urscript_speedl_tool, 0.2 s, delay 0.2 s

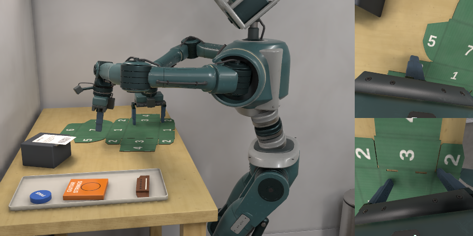R -120 496 1693, -4 99 14, 96 0 29, 110. L -279 448 1438, -14 99 -3, -2 3 100, 0. Base. Camera 512, 0 27 96, 100 0 0

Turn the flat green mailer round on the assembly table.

speedl(in_tool([-0.001, -0.001, 0.000, 0.00, 0.00, 0.02]), a=5) # right
rq_move(0) # right
speedl(in_tool([0.000, 0.000, 0.000, 0.00, 0.00, 0.00]), a=5) # left
rq_move(255) # left
set_base([0.000, 0.000, 0.00])
